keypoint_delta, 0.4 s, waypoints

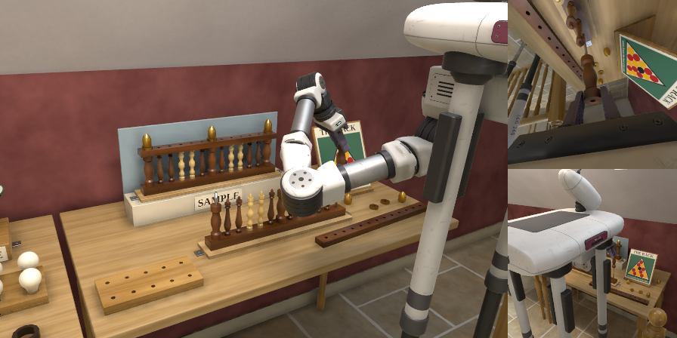R 277 390 1213, 51 83 21, -37 -1 93, 29. Base. Camera 635, 1 36 93, 100 -3 0

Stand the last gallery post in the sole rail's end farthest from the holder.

R501563500489500528511500474
